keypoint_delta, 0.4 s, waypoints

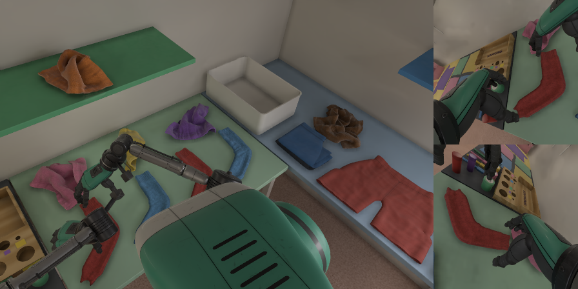R -304 924 604, 1 100 -1, -88 0 -47, 85, tips 15 -3 125, 21 96 127, 4 98 125, -12 98 122, -28 98 105. L -299 879 421, 0 100 0, 95 0 -30, 88, tips 15 4 124, 21 -98 125, 4 -99 125, -12 -99 121, -28 -98 105. Base. Camera 1015, 6 72 69, 100 -9 0

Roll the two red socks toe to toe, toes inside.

R473515492498501511498500493t500501500i500501498m500499500r500498500l500499501 L508563492497499508502499491t500500500i500502500m500501500r500500500l501501500 B500500500
